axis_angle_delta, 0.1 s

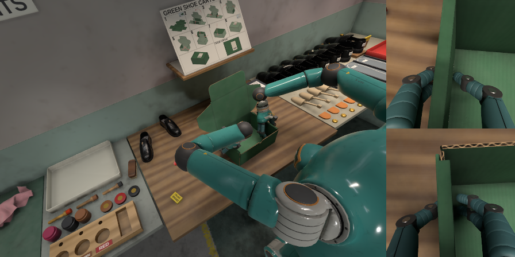R 447 -142 28, -40 -1 -92, -6 100 2, 20, tips 0 -20 145, 12 18 146, -12 18 146. L 501 102 28, 44 11 -89, 12 -99 -7, 9, tips 0 13 144, 12 -12 146, -12 -13 146. Base. Camera -28 460 824, 67 -26 -70, -48 -87 -14

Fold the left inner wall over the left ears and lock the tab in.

right position: -0.5 -0.3 -1.6; rotation: -0.15 0.99 -0.01 3.7; gripper: 2.4; thumb: 0.0 -0.2 0.0; index: 0.0 0.2 0.0; middle: 0.0 0.2 0.0
left position: 0.2 0.1 -1.7; rotation: -0.61 -0.59 -0.53 2.2; gripper: 0.0; thumb: 0.0 0.2 0.1; index: 0.0 0.3 -0.1; middle: 0.0 0.3 -0.1
base: 0.0 0.0 0.0
